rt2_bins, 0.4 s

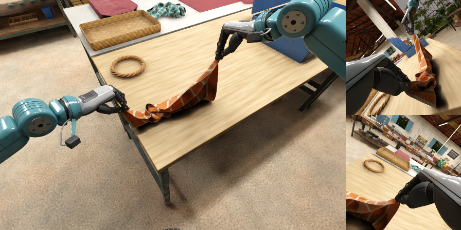R 617 -143 220, 11 26 -96, 91 37 20, 0, tips 11 49 122, 22 46 124, 3 50 127. L 504 153 111, 33 -42 -85, -64 56 -53, 0, tips 14 -42 124, 21 -48 125, 4 -45 125. Base. Head 0 52. Camera 159 0 516, 61 0 -79, 0 -100 0

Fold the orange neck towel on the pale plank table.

0 126 122 135 134 126 132 254 128 128 128 128 128 128 128 128 128 137 136 156 132 145 137 255 128 128 128 128 128 128 128 128 128 128 128 128 128 128
